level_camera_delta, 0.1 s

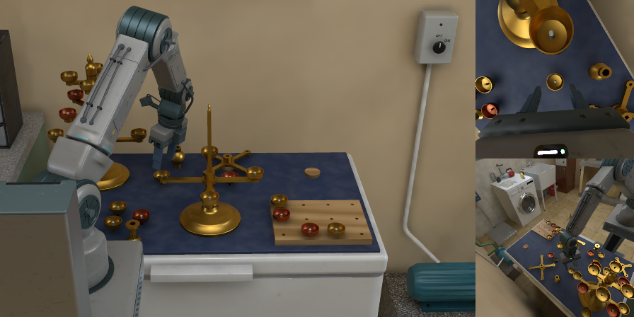R -190 928 1647, -18 98 9, 49 1 87, 55. Base. Camera 1019, 1 49 87, 100 -1 0

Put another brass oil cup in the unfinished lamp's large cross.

R499503501 B500500500
